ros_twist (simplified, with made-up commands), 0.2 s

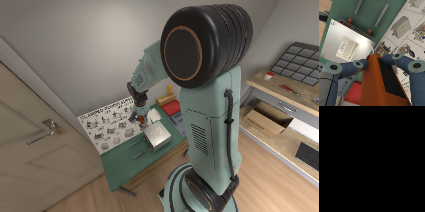R 416 28 229, 4 1 -100, 100 0 4, 33, tips 0 -15 144, 26 14 145, -25 14 145. Base. Camera 34 165 769, 56 -39 -73, -57 -82 0

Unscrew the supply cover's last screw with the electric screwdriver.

twist: {linear: {x: -0.001, y: -0.005, z: -0.021}, angular: {x: 0.00, y: 0.00, z: 0.00}}
gripper: {position: 0.018}
thumb: {thumb_x: 0.000, thumb_y: 0.000, thumb_z: 0.000}
index: {index_x: 0.000, index_y: 0.000, index_z: 0.000}
middle: {middle_x: 0.000, middle_y: 0.000, middle_z: 0.000}
cmd_vel: {linear: {x: 0.000, y: 0.000}, angular: {z: 0.00}}
